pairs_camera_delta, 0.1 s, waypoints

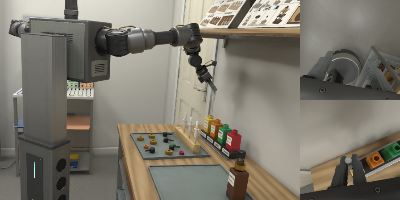R 385 -65 1684, 59 79 18, 0 22 -98, 11. L -649 -123 1959, -7 97 23, 96 0 29, 68. Base. Camera 598, 7 -97 -22

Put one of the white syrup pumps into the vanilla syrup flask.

R: position x=-2 y=+21 z=+5 rotation rx=+0.1 ry=-0.2 rz=-0.1 grip=-10 | L: position x=+0 y=+0 z=+1 rotation rx=-0.1 ry=-0.1 rz=-0.1 | base forward=+0 left=+0 turn_left=+0.0
